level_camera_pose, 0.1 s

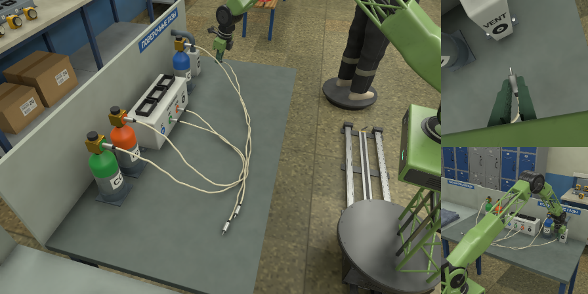R -12 710 1322, -21 97 11, 44 0 90, 13. Base. Camera 797, 0 69 72, 100 0 0
R497678581479597511544500590013 B500500500

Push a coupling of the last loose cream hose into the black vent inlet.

R492680583477597508531500595000
